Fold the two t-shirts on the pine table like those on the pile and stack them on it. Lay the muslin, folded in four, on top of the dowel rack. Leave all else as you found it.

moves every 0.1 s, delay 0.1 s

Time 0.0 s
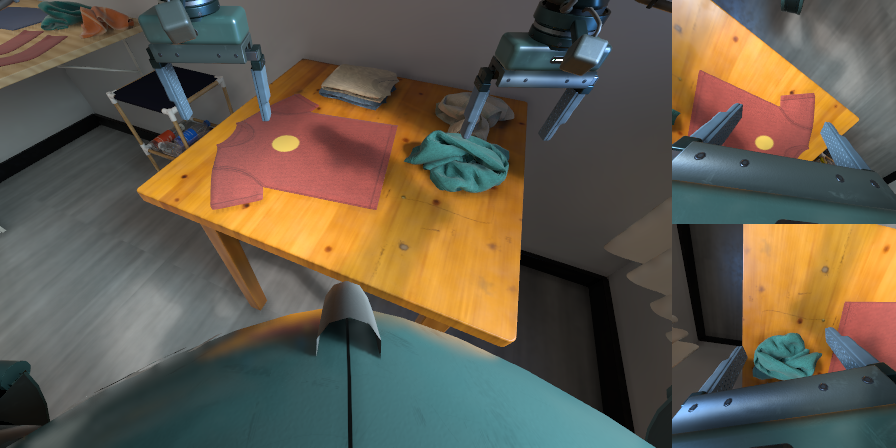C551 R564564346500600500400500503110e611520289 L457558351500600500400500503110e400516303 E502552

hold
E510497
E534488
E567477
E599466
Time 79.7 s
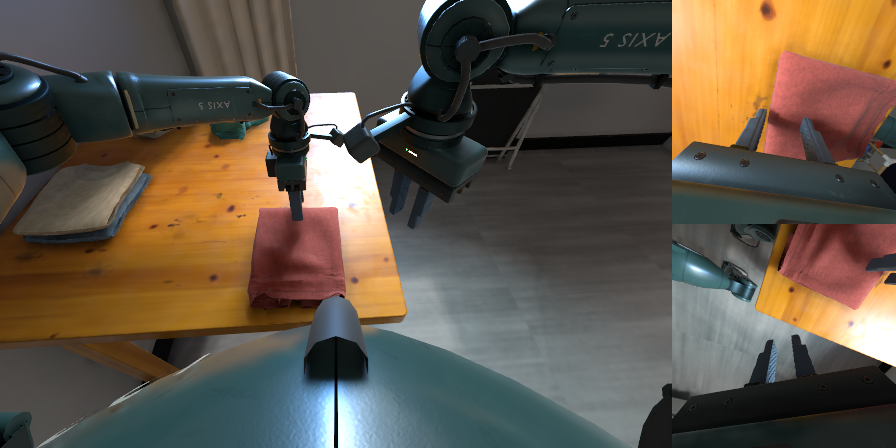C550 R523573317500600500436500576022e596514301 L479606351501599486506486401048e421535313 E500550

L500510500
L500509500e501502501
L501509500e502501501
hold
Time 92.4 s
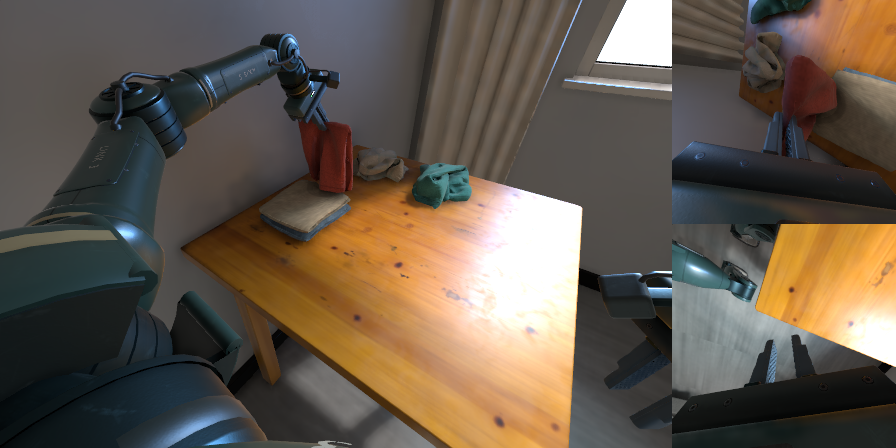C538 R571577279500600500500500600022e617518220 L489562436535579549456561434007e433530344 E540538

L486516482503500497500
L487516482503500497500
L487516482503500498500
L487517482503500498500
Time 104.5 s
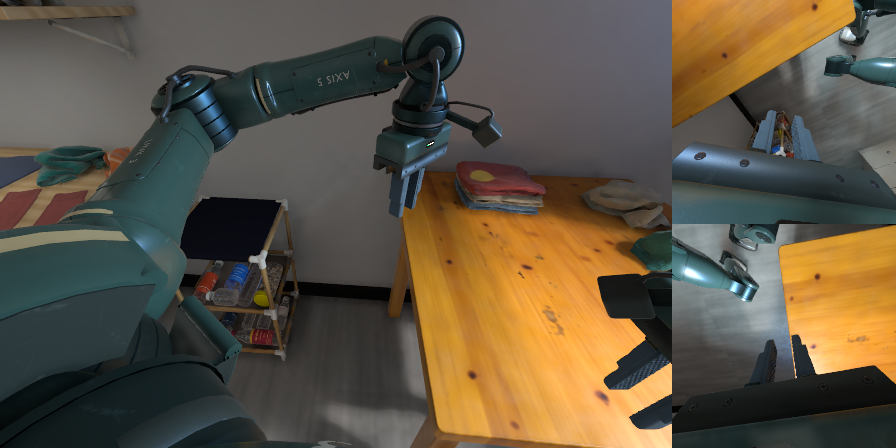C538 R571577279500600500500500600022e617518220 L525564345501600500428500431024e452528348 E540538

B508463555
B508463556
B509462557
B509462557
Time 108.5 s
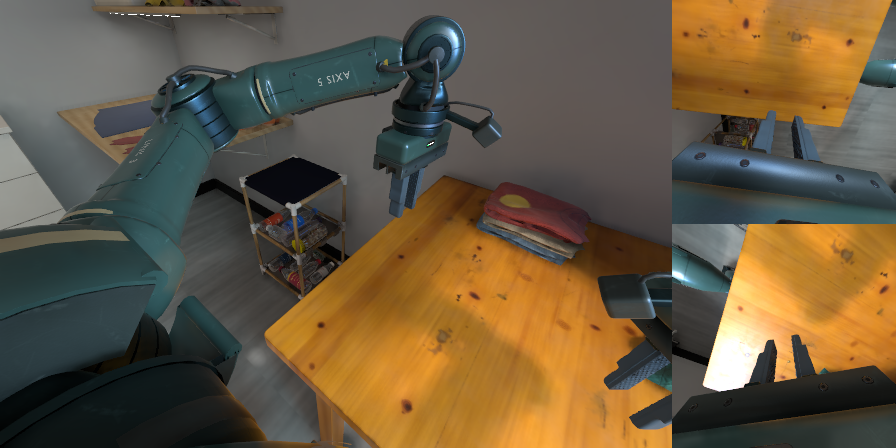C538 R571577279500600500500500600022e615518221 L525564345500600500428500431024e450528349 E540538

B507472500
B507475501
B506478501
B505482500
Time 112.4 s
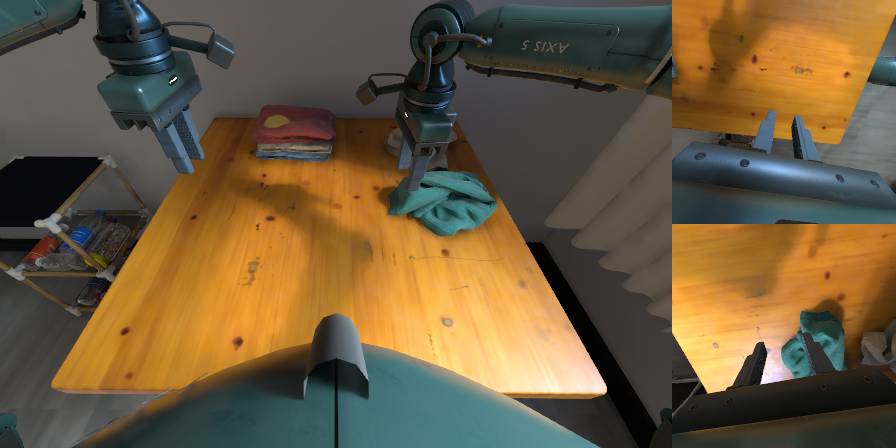C548 R531580352500600499492501600050e590519306 L446561337500600500489500401024e388525293 E500548

R504518519501504500500
R503522516500504500500
R503523514500504500500
R503521514501504500500
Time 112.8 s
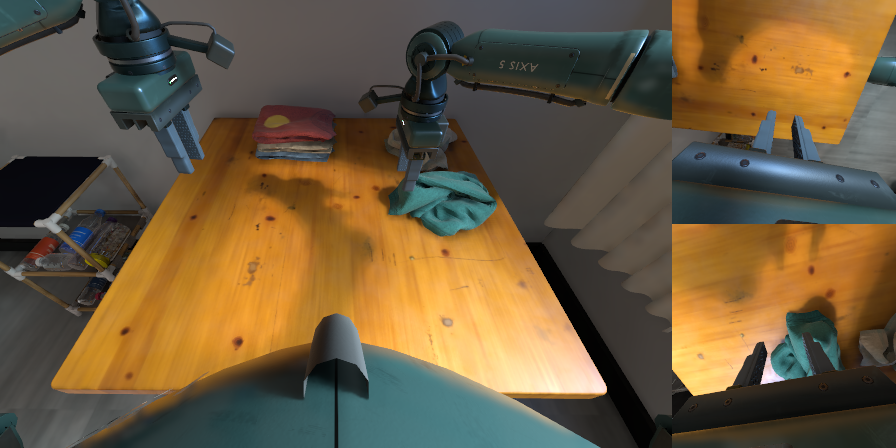C548 R532588360500600499498501600050e587524308 L446561337500600500489500401024e388525293 E500548

R502513509
hold
hold
hold
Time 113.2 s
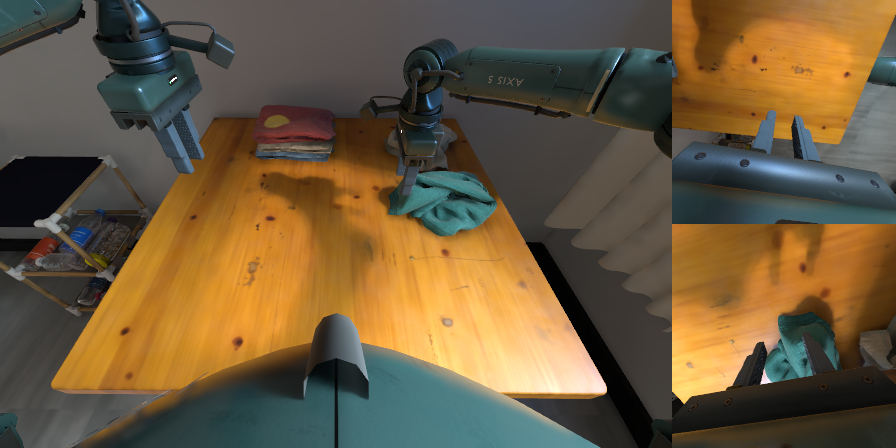C548 R533592363500600500501500600050e585527309 L446561337500600500489500401024e388525293 E500548

R500510501500500500494
R499520503
R498524503
R498523503
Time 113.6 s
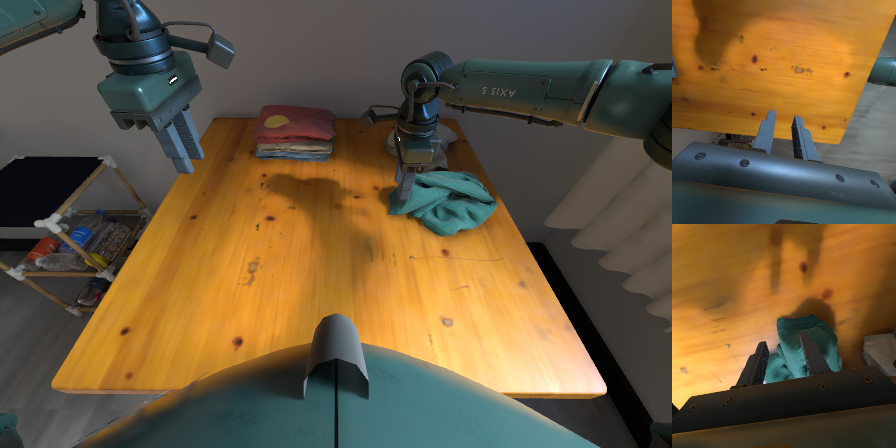C548 R533598364500600500501500600044e584529310 L446561337500600500489500401024e388525293 E500548

R499521502
R500518502
R500514501
R500512500
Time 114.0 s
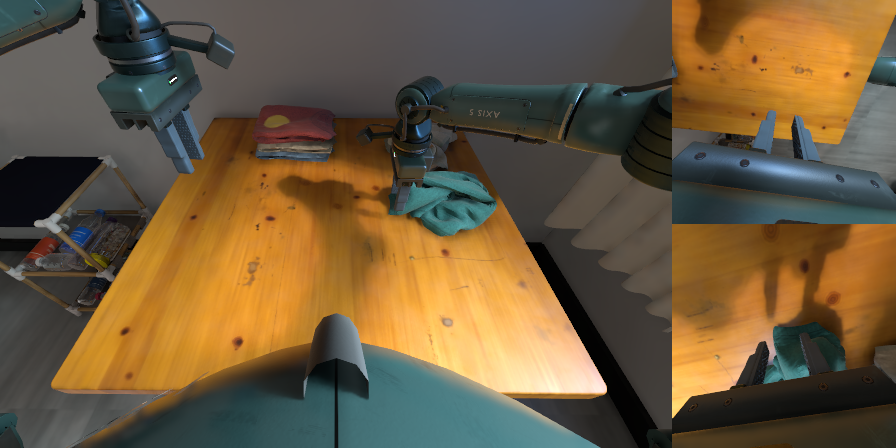C548 R533606365500600500501500600044e582534311 L446561337500600500489500401024e388525293 E500548

R500511500
R499512500
R500512500
R500510500
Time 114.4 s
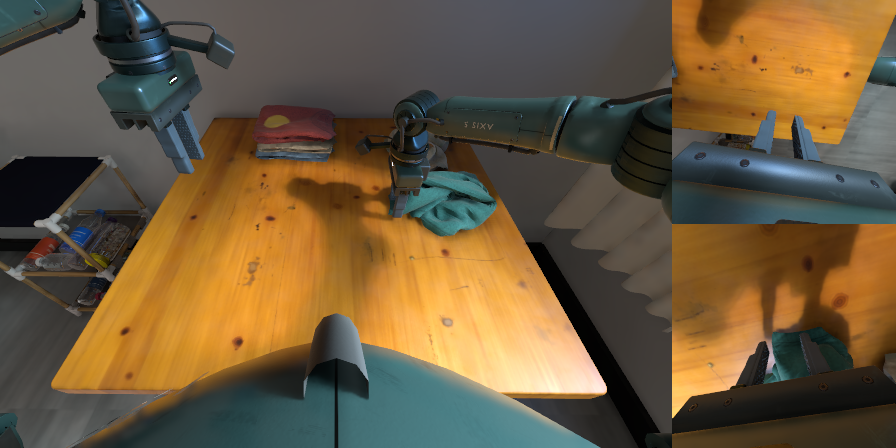C548 R532612364500600500501500600044e582537311 L446561337500600500489500401024e388525293 E500548

R500506500
hold
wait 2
R500500500500500500494
hold
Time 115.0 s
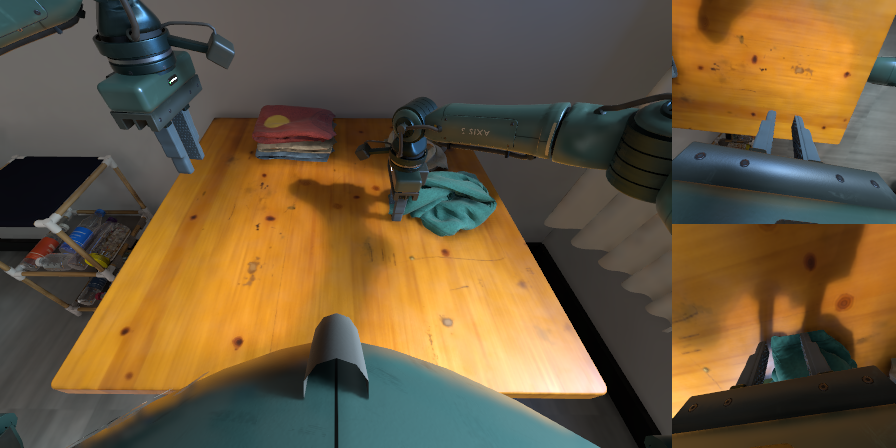C548 R532614365500600500501500600044e582538311 L446561337500600500489500401024e388525293 E500548

hold
R500500500499500500494
hold
R500500500500500500494
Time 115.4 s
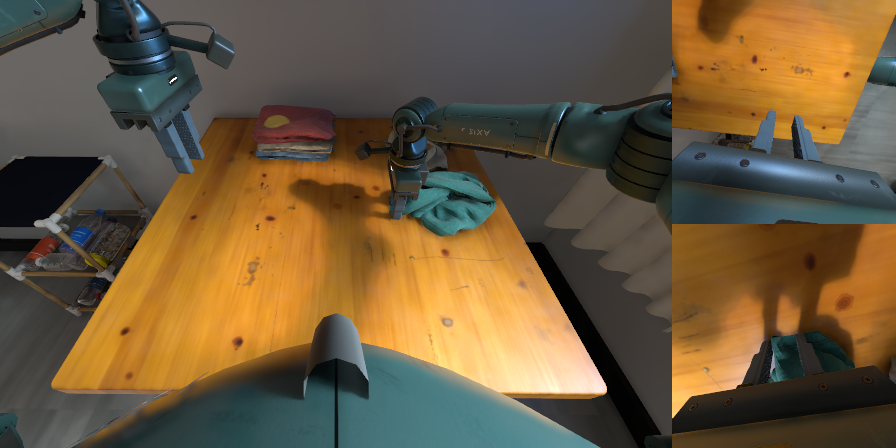C548 R532614365500600500501500600032e581538311 L446561337500600500489500401024e388525293 E500548

hold
R500500500500500500494
hold
R500500500500500500494
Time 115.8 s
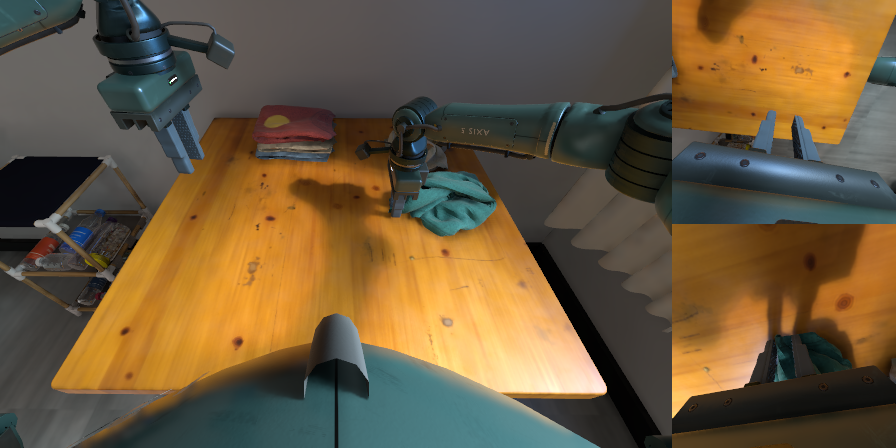C548 R532614365500600500501500600020e581538311 L446561337500600500489500401024e388525293 E500548

hold
R500500500500500500495
hold
R500500500500500500497
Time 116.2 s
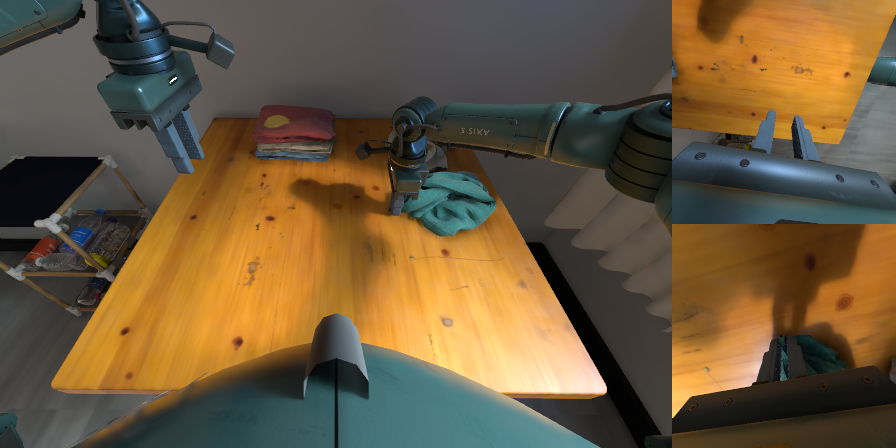C548 R532614365500600500501500600009e581538311 L446561337500600500489500401024e388525293 E500548

hold
R500501500500500500497
hold
hold
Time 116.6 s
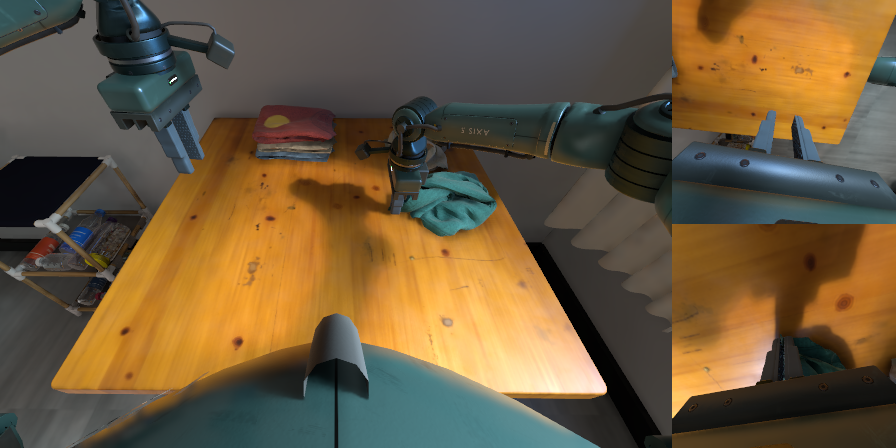C548 R532614365500600500501500600003e581538311 L446561337500600500489500401024e388525293 E500548

R500500500500500500504
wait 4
R499486499501500501500
R498472498503500502500
R498465498503500502500e509479496
R498466497503500501500
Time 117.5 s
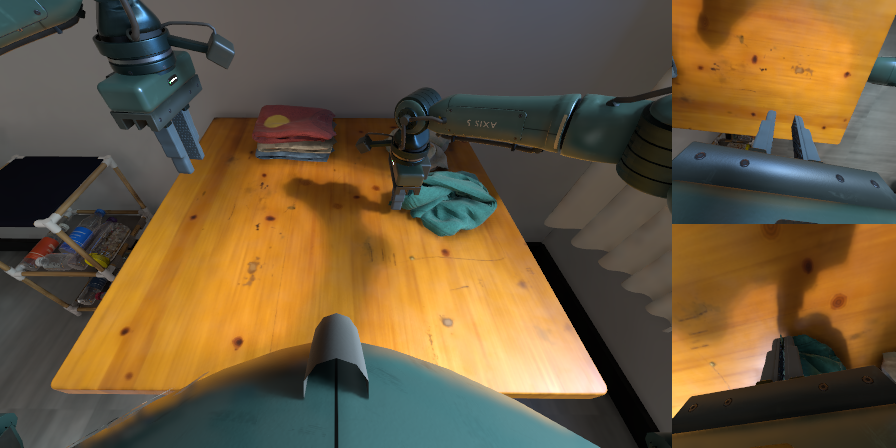C548 R532608364499600502501498600004e583535311 L446561337500600500489500401024e388525293 E500548

R498466497503500501500
R497467497502500502500
R496466497502500502500
R496465496503500502500
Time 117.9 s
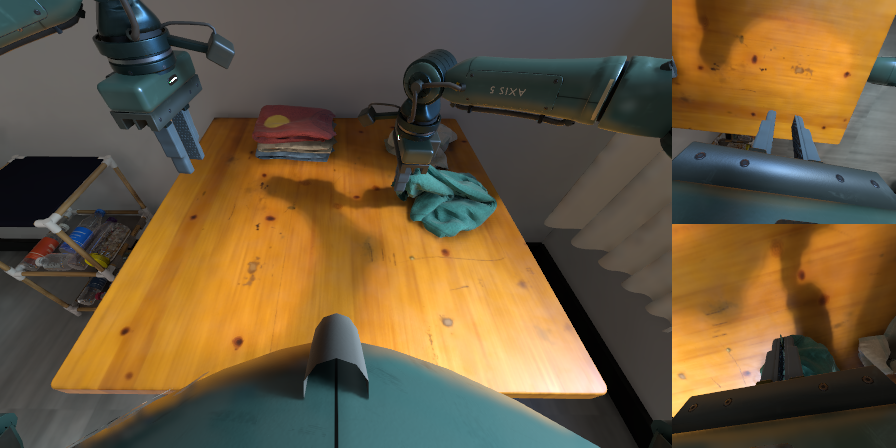C548 R531593363496600506501494600003e587527309 L446561337500600500489500401024e388525293 E500548

R495462496508500504500
R495458495512500506500
R494455494512500507500
R493455494512500507500e515480485
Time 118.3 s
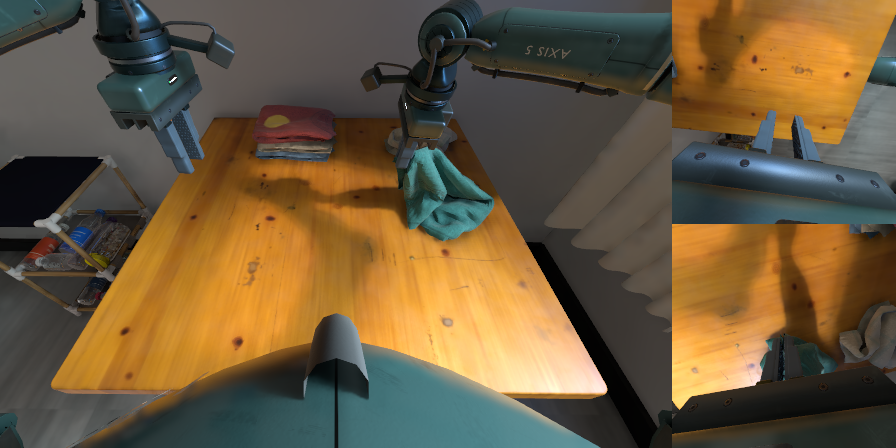C548 R529577361491598517502483599003e592520304 L446561337500600500489500401024e388525293 E500548

R492455494511500506500e512481486
R493456493511500506500
R493455493511500506500
R493455494511500506500
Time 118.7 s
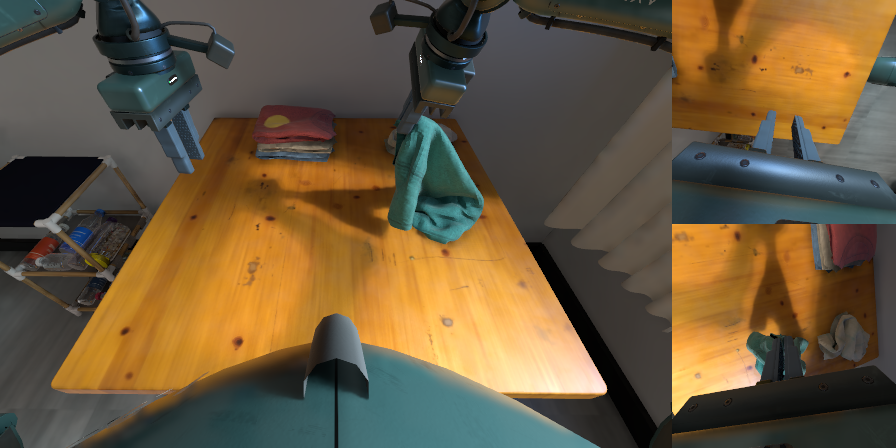C548 R526557358481592534504467594003e598513298 L446561337500600500489500401024e388525293 E500548

R493454494511500507500
R493455494511500507500
R493454494511500506500e505486488
R492455495511500506500e503485489
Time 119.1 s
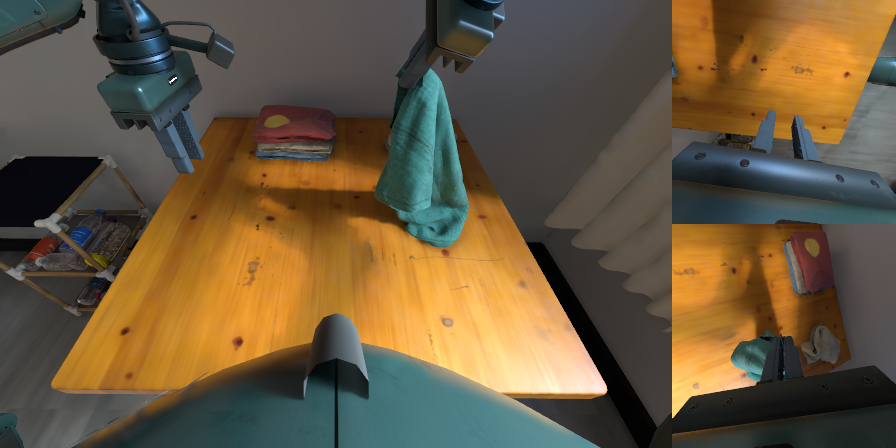C548 R523537356472583548508452587003e602508293 L446561337500600500489500401024e388525293 E500548

R492454495511500506500
R493454495511500506500
R493454495510500506500
R493454496510500505500
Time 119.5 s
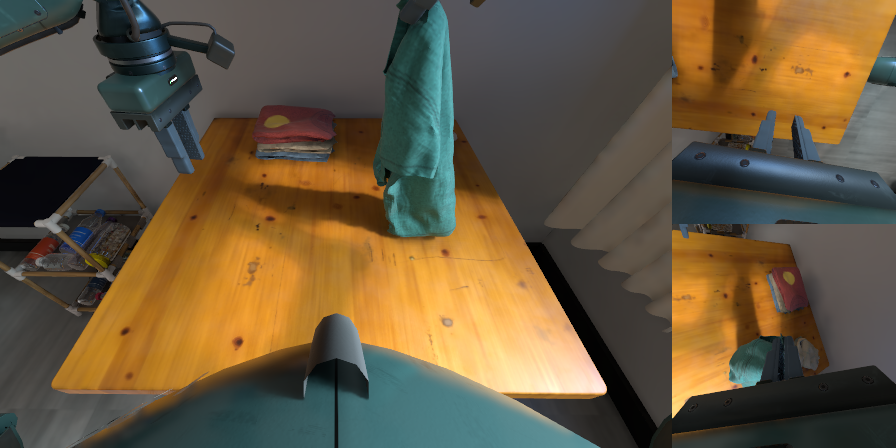C548 R519517353465572561513440579003e602502289 L446561337500600500489500401024e388525293 E500548

R492454496510500505500
R492454496510500506500e495486493
R492454496510500506500
R493453496510500506500
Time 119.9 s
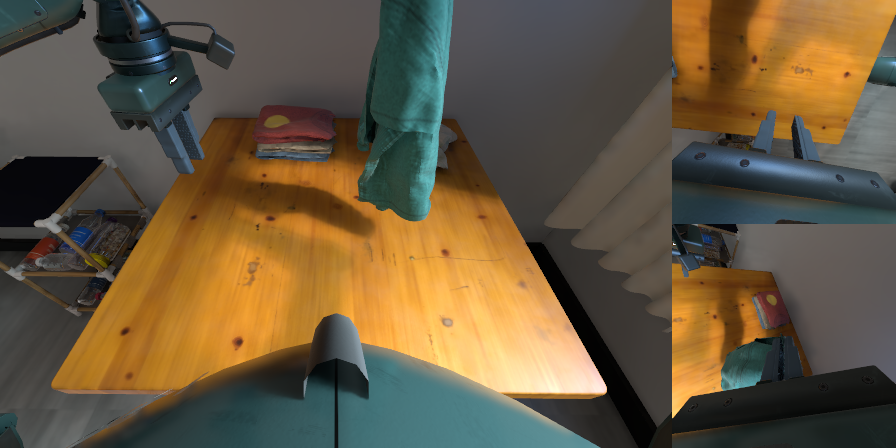C548 R516497352460559570519430569003e601497287 L446561337500600500489500401024e388525293 E500548

R493453496511500506500
R492453496511500506500
R492453496510500505500
R493457497510500505500
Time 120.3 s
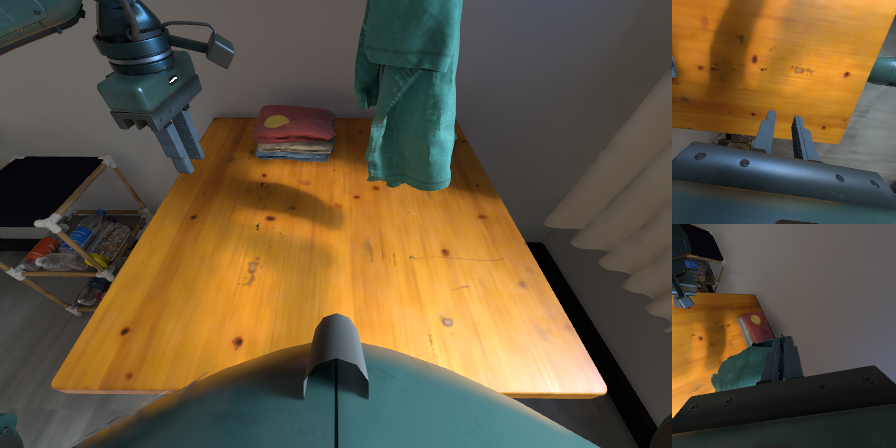C548 R512474350455542579526422556003e596490285 L446561337500600500489500401024e388525293 E500548

R496473498
R499491499
hold
R500500500501500501500
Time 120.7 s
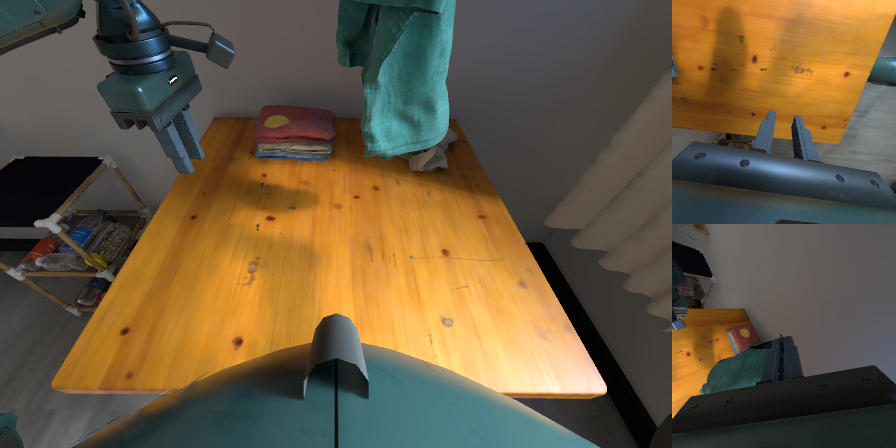C548 R511465349454535582529419551003e595488284 L446561337500600500489500401024e388525293 E500548

Re501498497
hold
hold
hold
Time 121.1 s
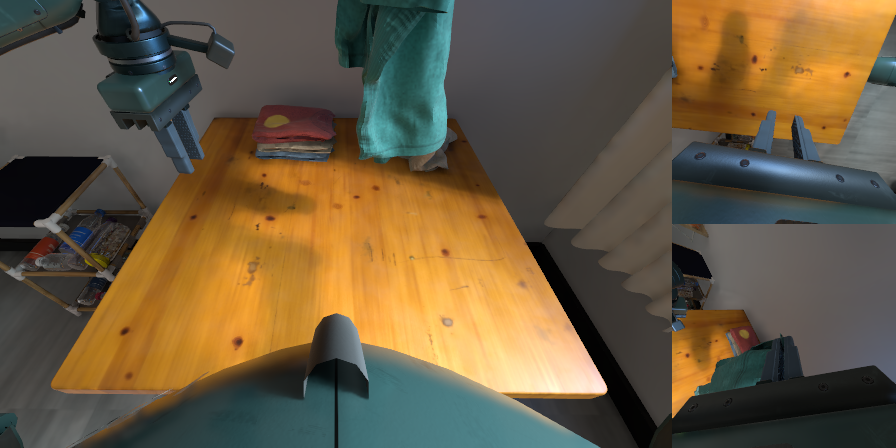C548 R511465349453534582529419550003e595488283 L446561337500600500489500401024e388525293 E500548

hold
E499494
E497473
E494442
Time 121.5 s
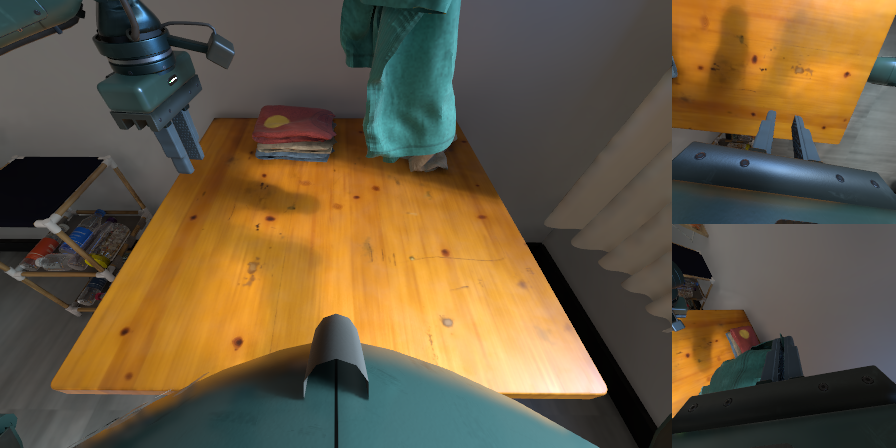C547 R511465349453534582529419550003e595488283 L446561337500600500489500401024e388525293 E500548

E491410
E488389
E488387
E490405
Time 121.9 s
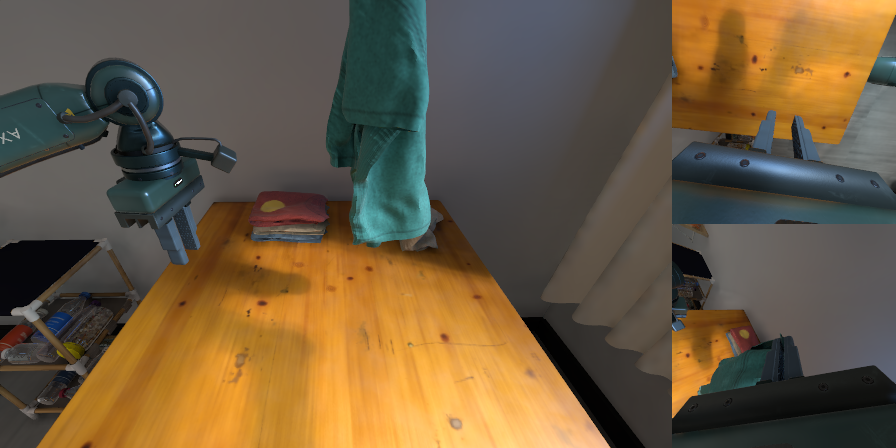C529 R507471346451534580527419551003e593494284 L442567332500600500493500400024e386531285 E498530

E494439
hold
hold
hold
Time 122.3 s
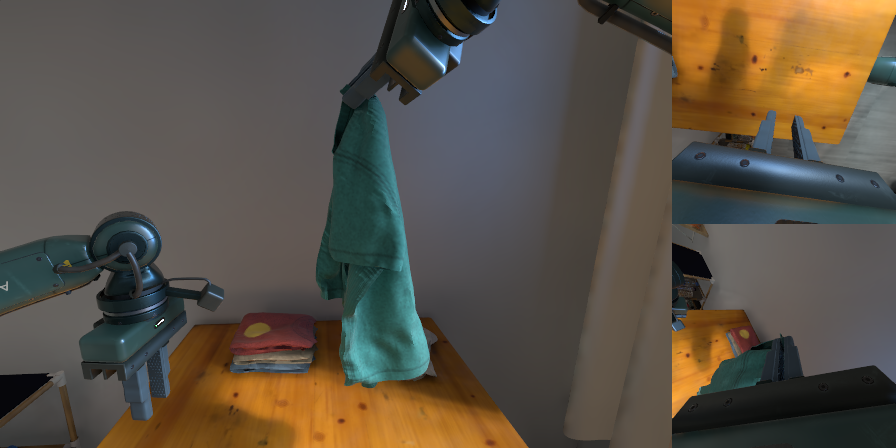C510 R502478345448534578525419552003e591501286 L439574329500600500496500400024e384538280 E496511

R500500500
hold
hold
hold
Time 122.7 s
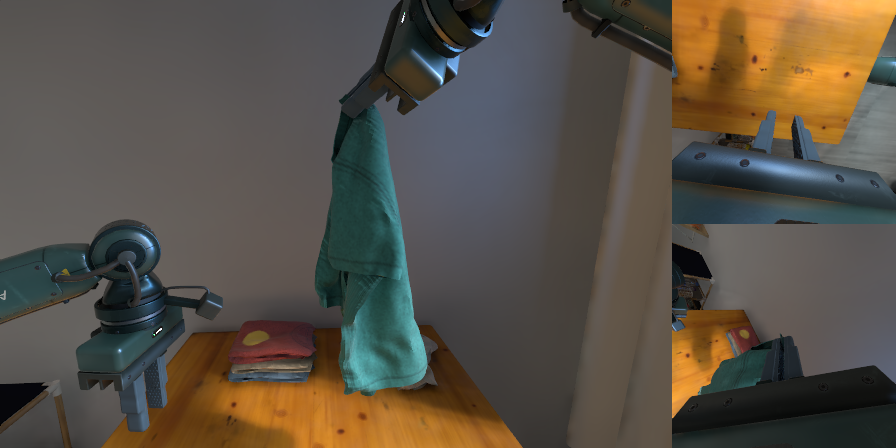C510 R502478345448534578525419552003e591501286 L439574329500600500496500400024e384538280 E496510

hold
hold
hold
hold
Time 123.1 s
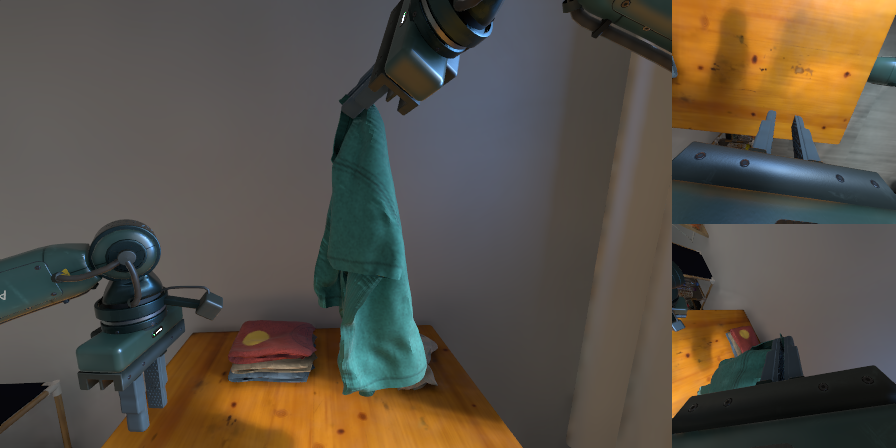C510 R502478345447534578525419552003e591501286 L439574329500600500496500400024e384538280 E496510

hold
hold
L506494504500499492520
L511488508500499484500
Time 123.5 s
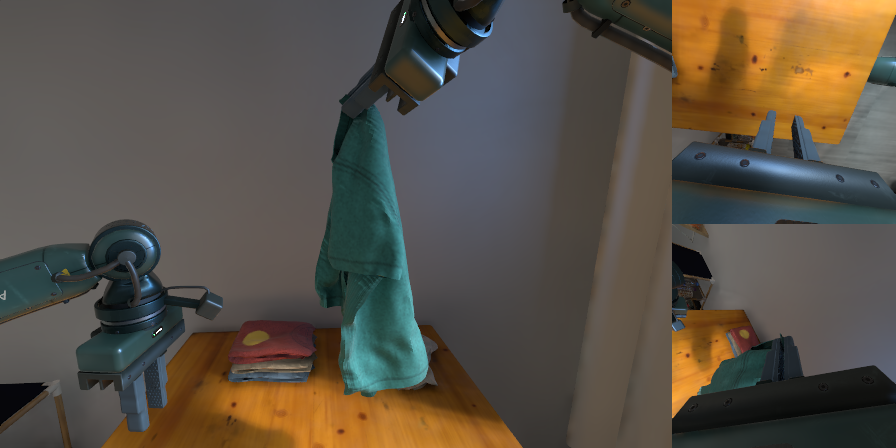C510 R502478345448534578525419552003e591501286 L439574329501600500496500400024e384538280 E496510

L513485509500499481500
L514486509500499481500
L514486509501498481500
L514486509501498481500
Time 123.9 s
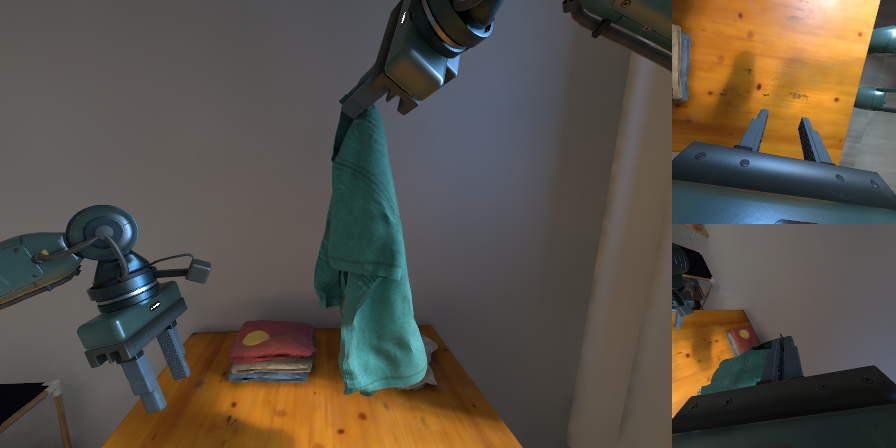C510 R502478345448534578525419552003e591501286 L445568333529596501499502400044e382540279 E496510

L514485509500499481500
L514485509500499481500
L514486509500498481500
L514487508500498481500
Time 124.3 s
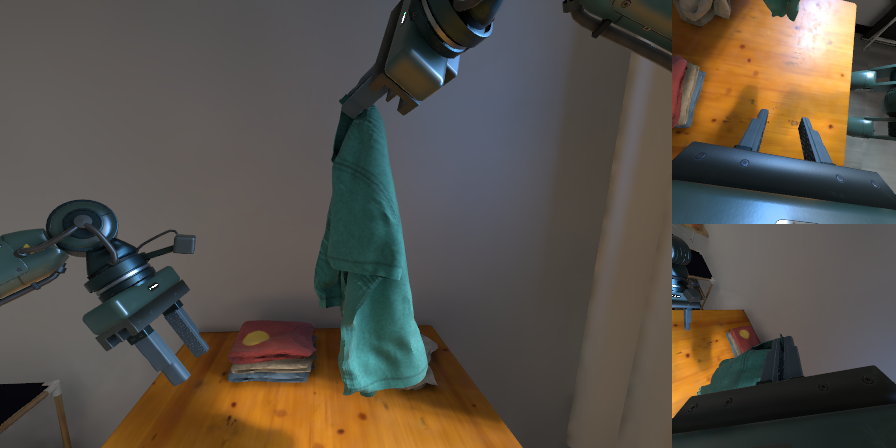C510 R502478345448534578525419552003e591501286 L451561337555584503502502400044e381544278 E496510

L515487508501499481500
L516486508501499481500
L516487508500500481500
L516488508500500481500
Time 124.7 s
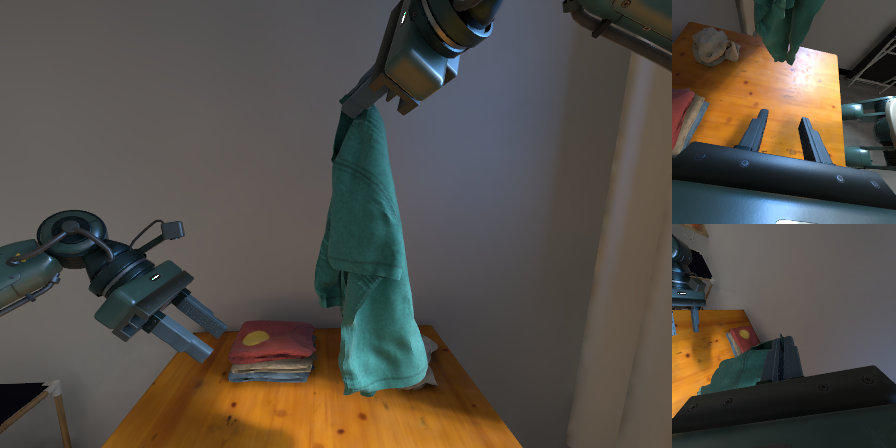C510 R502478345448534578525419552003e591501286 L457555341576565505504502400044e381549278 E496510

L517489507500500481500e501512501
L518488507500500481500
L518488507500499481500
L517488507501499481500
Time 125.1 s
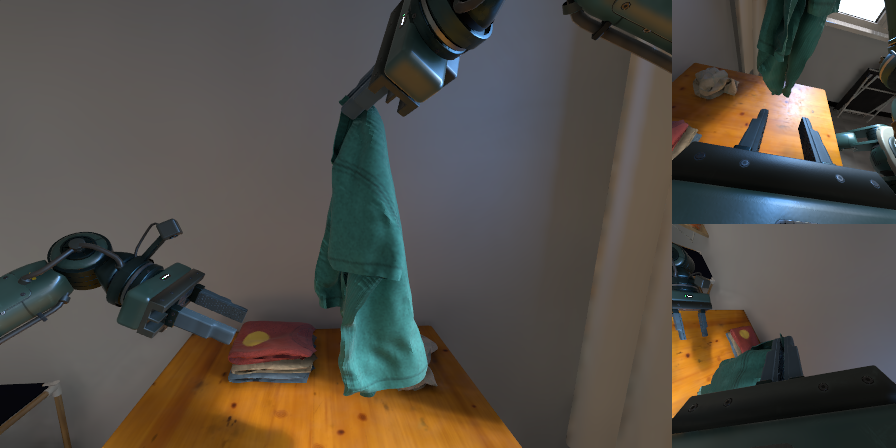C510 R502478345447534578525419552003e591501286 L465551344591541505505501400044e382555279 E496510

L517488507501500480500
L517488507500500480500
L517489507500500481500
L516489506500500482500
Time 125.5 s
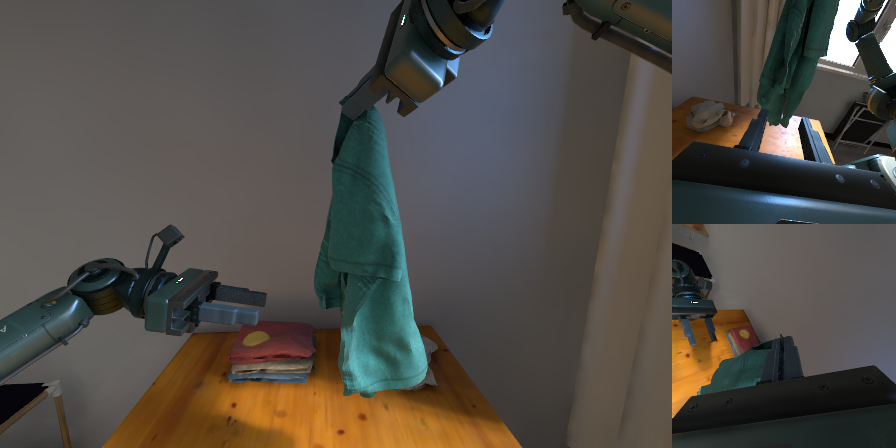C510 R502478345448534578525419552003e591501286 L472546347599513506506500400044e384563281 E496510

L510493504500500489500
hold
hold
hold
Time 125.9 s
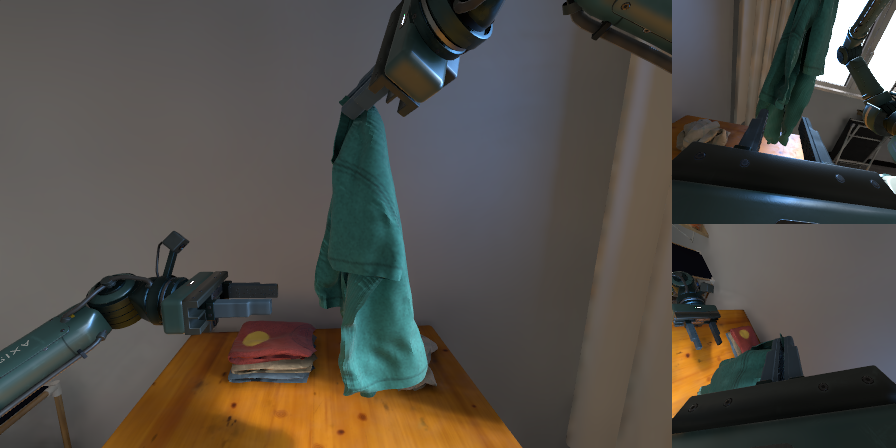C510 R502478345448534578525419552003e591501286 L475543349600500506506500400044e388569283 E496510

hold
L511498500500500500494
L522495500
L527494499
L526495500
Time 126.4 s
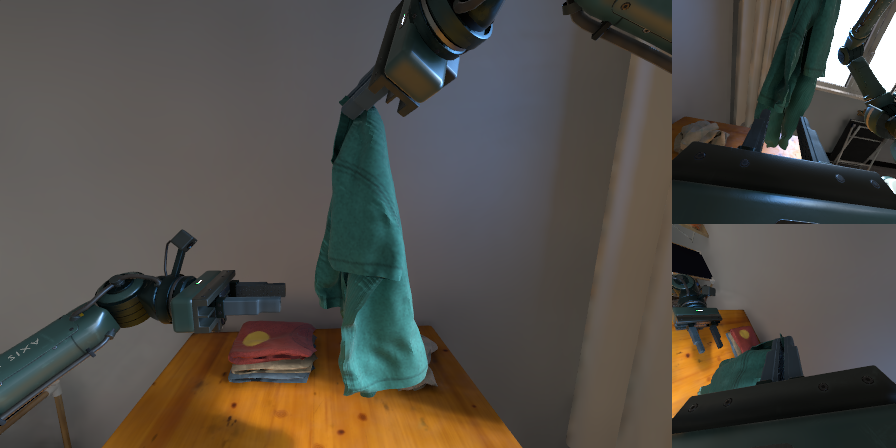C510 R502478345448534578525419552003e591501286 L480543349600500506506500400038e390569284 E496510

L523497500
L520498501
L518498501
L516499501
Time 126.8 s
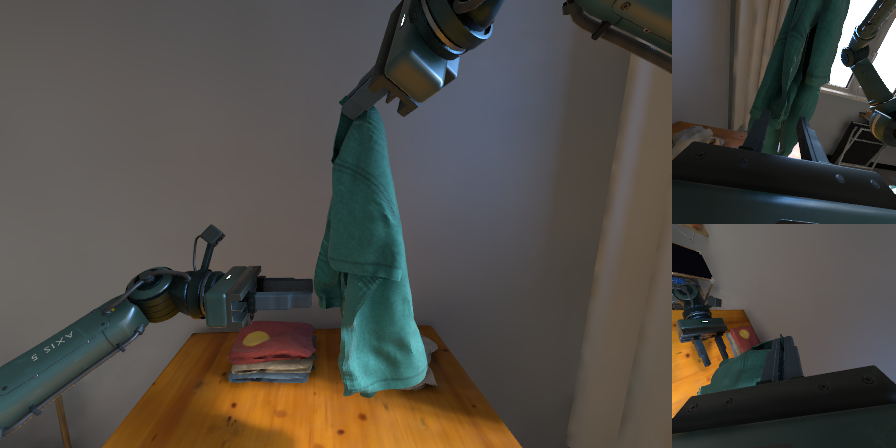C510 R502478345448534578525419552003e591501286 L490541349600500506506500400038e394568289 E496510

L515500501
L513500501e506498505
L508500500e502498502
Le499498500
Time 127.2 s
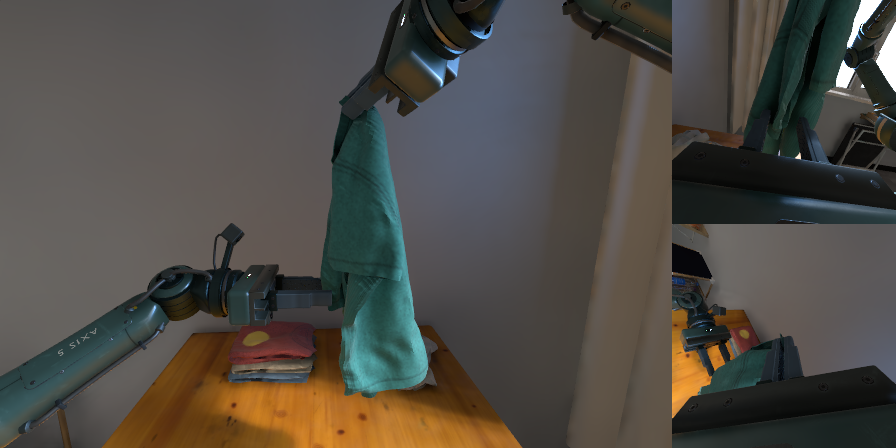C510 R502478345448534578525419552003e591501286 L497541349600500506506500400038e398567291 E496510

L500500500
hold
L500500500500500500494
hold
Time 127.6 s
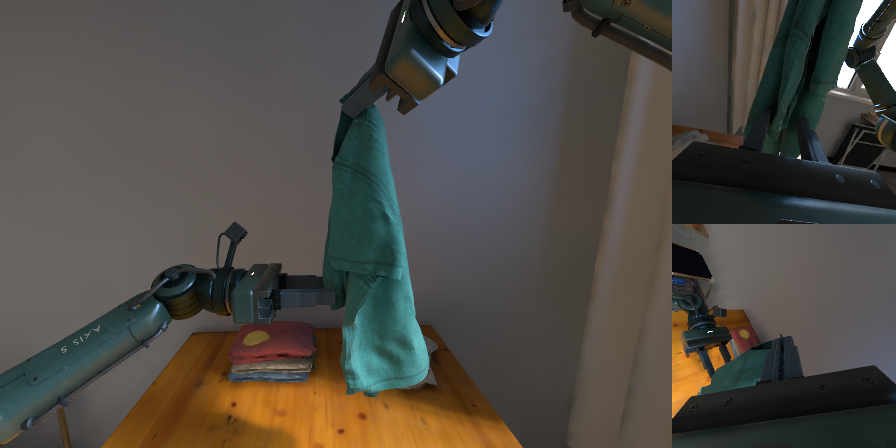C510 R502478345448534578525419552003e591501286 L498540349600500506506500400038e398566292 E496510

hold
L500500500500500500494
hold
L500500500500500500494
